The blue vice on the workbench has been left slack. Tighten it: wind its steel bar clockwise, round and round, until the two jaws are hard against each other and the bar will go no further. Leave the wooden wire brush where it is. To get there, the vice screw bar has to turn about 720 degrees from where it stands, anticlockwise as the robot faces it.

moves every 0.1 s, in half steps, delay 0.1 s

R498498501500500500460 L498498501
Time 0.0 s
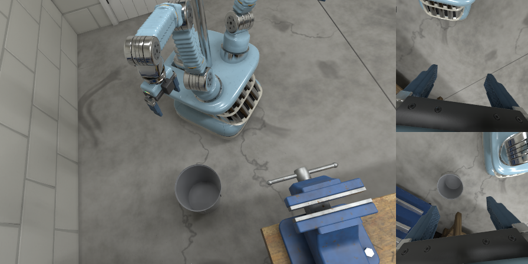C563 R446667356500600500553500585094e457643427 L594667463500600500553500585094e547648514

R509488495495500498460
R526476483488502496460
R548460468479502495460
R568446453471502491460
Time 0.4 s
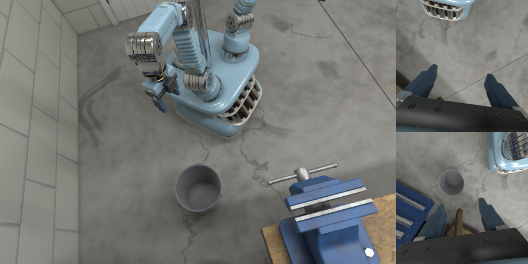C563 R450664353502600494553504584057e457643426 L593667463500600500553500585094e547648514

R579440447466504488460
R582438444466504486465e512500485
R580440445466504486500
R582442444464502487500
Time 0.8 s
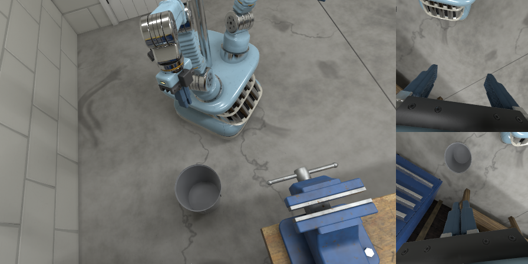C563 R467652341509595471556519580000e458643423 L593667463500600500553500585094e547648514

R582444444464502487500
R580446445464504487500
R580450445464504487500e521500493
R580452445464504487500e526500495
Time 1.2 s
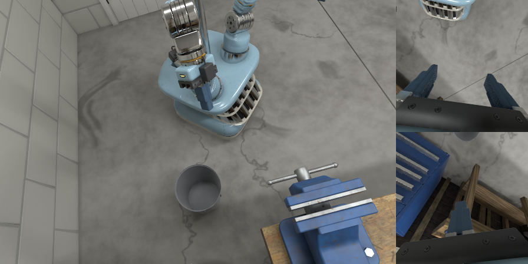C563 R484641330515584448560534572000e460643420 L593667463500600500553500585094e547648514

R582452444463504485500e526500495
R582454444463502485500e525502493
R581456447462502488500
R581458447462504488500
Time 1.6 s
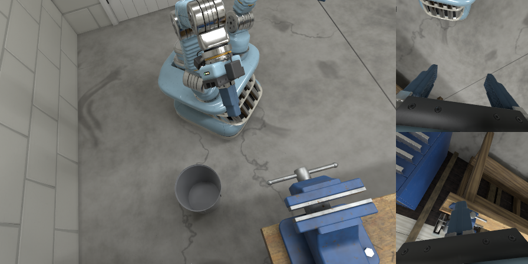C563 R502632318521566428566545561000e466643418 L593667463500600500553500585094e547648514

R579462447464504487500
R579464447464504487500
R569470455467502490500
R553478465474502492500
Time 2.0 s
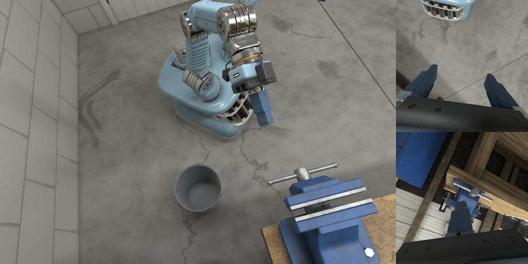C563 R519625307523544413572553546000e474644416 L594667463500600500553500585094e547648514

R531486479484500495500 L499496503
R514492491
R502496499497500499500
hold
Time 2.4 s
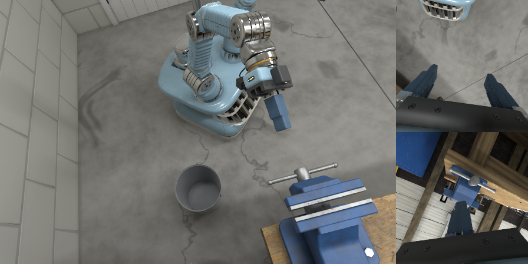C563 R525623303524535409573555540000e479645415 L594667464500600500553500585094e547648514

hold
R504502488492498496500
R513510470482494491500
R525518451475492490500
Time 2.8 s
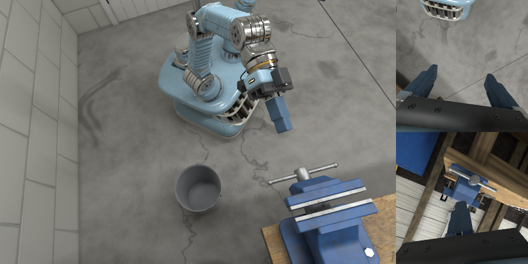C563 R526624301525531408574555539000e479645416 L594667464500600500553500585094e547648514

R538522438473494488500
R549524434471494489500
R556524441471492489500
R557526457471492489500
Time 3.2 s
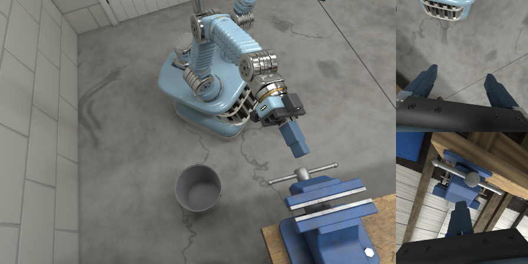C563 R535629288531511406576556532000e483646413 L594667464500600500553500585094e547648514

R559532480471492489500
R547540496478492491500
R533552503
R511558502
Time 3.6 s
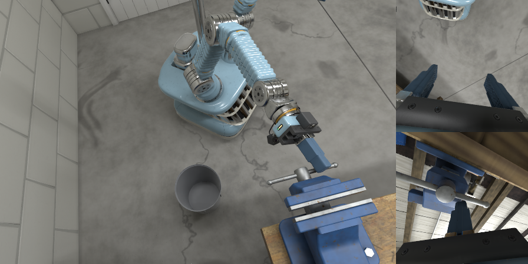C563 R545637284536492407579556526000e493650412 L594667464500600500553500585094e547648514

R500572500
R479578495
R449568486 L499498498
R425548479504502501500
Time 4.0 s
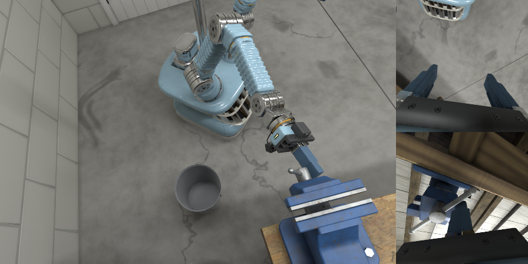C563 R544649284537490408579556526000e497651414 L594667464500600500553500585094e547648514

R409520474 L497496499
R411482476
R421452479
R442428484
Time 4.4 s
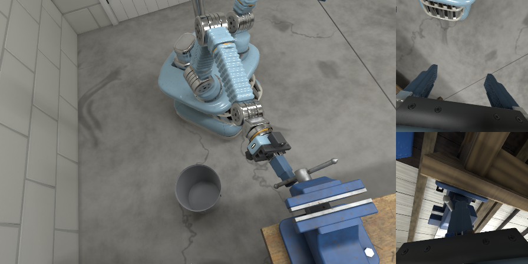C563 R530651280538492408578556527000e485647411 L594667464500600500553500585094e547649514

R460410488
R497406499
R540418512
R565438518
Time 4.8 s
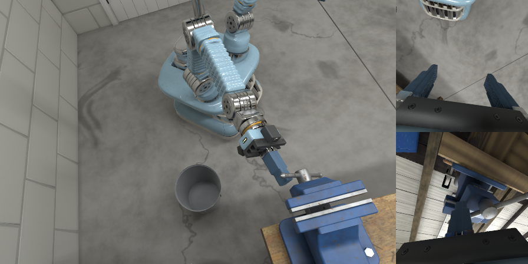C563 R526636278537494407578556527000e476646408 L593667463500600500553500585094e547649514

R582464522
R586504521
R581536521
R558560516
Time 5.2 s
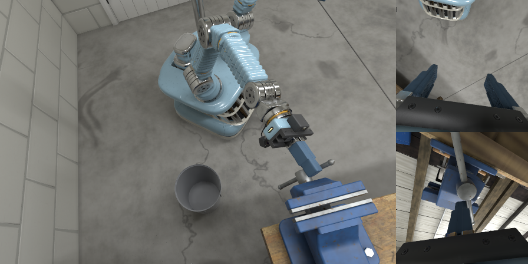C563 R540633281535492407579556525000e488648409 L593667463500600500553500585094e547648514

R542582511 L500500500
R516592503 L503500501
R477588493
R435562482 L496494499
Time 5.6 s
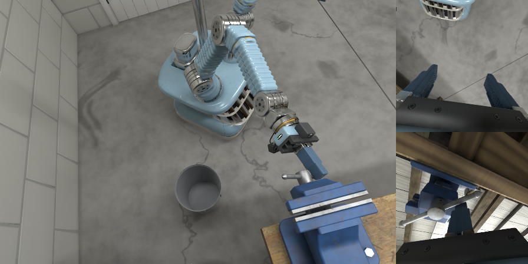C563 R546647282536490407579556525000e500652413 L594667464500600500553500585094e547648514

R411540476
R404506474 L496496499
R412472478
R433442483
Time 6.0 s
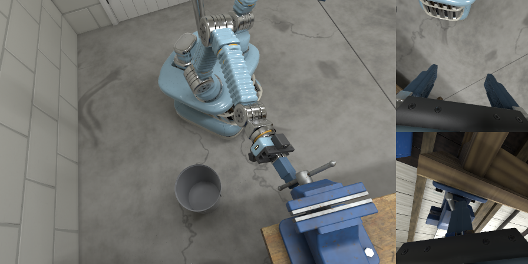C563 R532652279538491408578556527000e489649410 L594667464500600500553500585094e547649514

R444420485
R470410491 L496494499
R515414506
R556432515 L503500501
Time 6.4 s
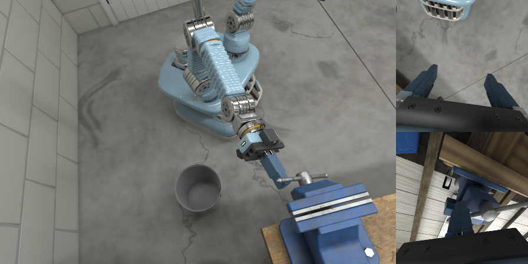C563 R525638276537493407578556527000e476646407 L593667463500600500553500585094e547648514

R574448519
R579478519
R570504518
R554518515
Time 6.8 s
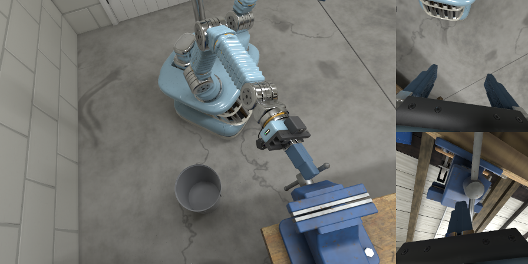C563 R538631279536493407579556526000e486648406 L593667463500600500553500585094e547648514

R537520510
R529516509
R519510506
hold
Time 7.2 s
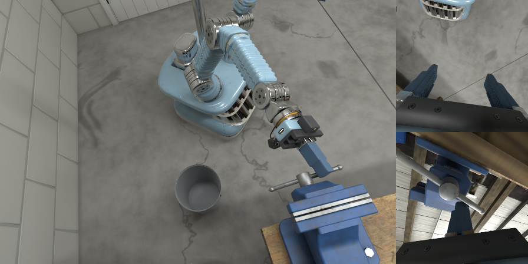C563 R545634281536492407579556526000e494650409 L594667463500600500553500585094e547648514

hold
R496498501
L498498501
hold
R498502501
R501506502
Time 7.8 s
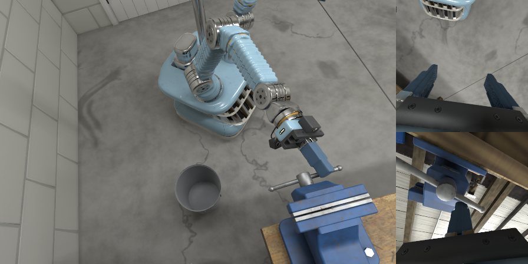C563 R546635281536492407579556526000e494651409 L594667463500600500553500585094e547648514

R503508501
R503510501
R503508501
R503508501
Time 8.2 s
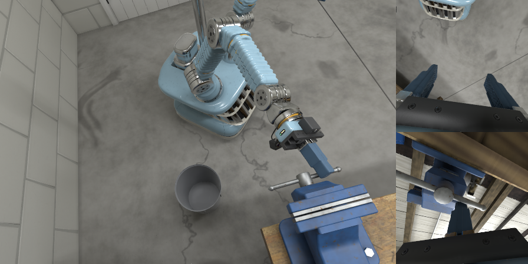C563 R546636281536492407579556526000e495651409 L594667464500600500553500585094e547648514

R505508502
R505510502
R505512502
R500498500500500500500
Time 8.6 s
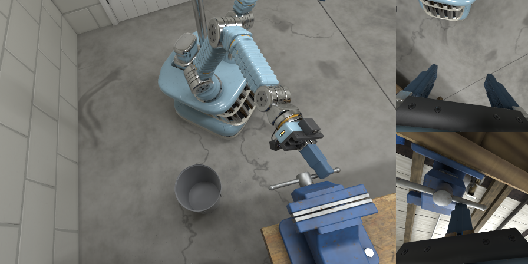C563 R546637281536491407579556525000e497651410 L593667464500600500553500585094e547648514

R503496501503500501500
hold
R503500501
hold
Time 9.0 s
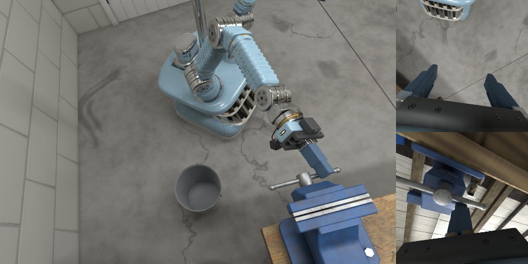C563 R546637281536491407579556525000e497651410 L594667464500600500553500585094e547649514

hold
R495498521502498499500
R483496544502498499540
R470500572502500499540
R464500586500500500540
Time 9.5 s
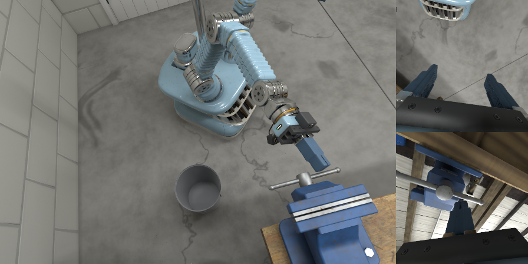C563 R544637287536492407579556526009e495650414 L594667463500600500553500585094e547648514

R463502589500500500540
R465502582500500500540
R474500564500500500540
R481500543500500500535
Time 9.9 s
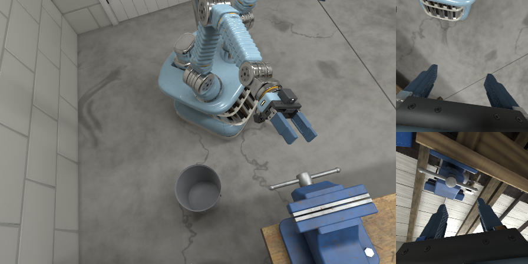C563 R537638304537492407579556526066e489647432 L594667464500600500553500585094e547648514

R488500521
hold
R499496503
hold
hold
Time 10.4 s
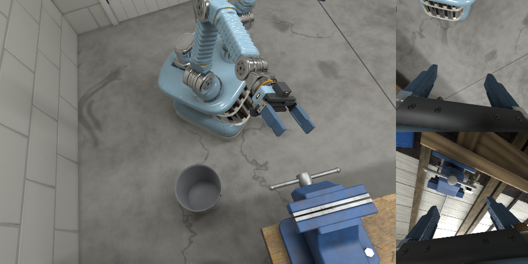C563 R536639308537492407579556527094e487647438 L594667464500600500553500585094e547648514

hold
R498496501
R498494501
hold
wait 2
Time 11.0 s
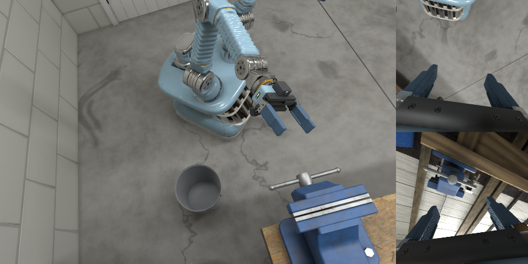C563 R535638308537492407579556526094e486647438 L594667464500600500553500585094e547648514

hold
hold
hold
hold
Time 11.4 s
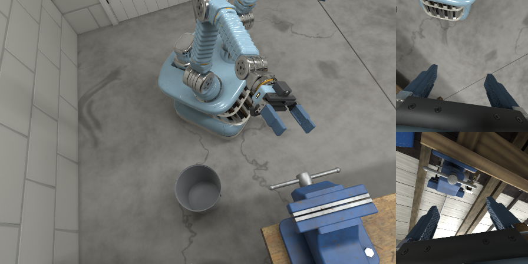C563 R535638308537492407579556526094e486647438 L594667464500600500553500585094e547648514

hold
hold
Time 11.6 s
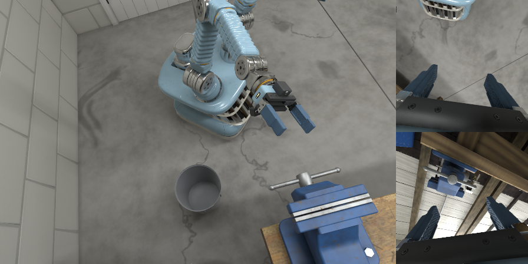C563 R535638308537492407579556526094e486647438 L594667464500600500553500585094e547648514

hold
hold
hold
hold
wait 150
done
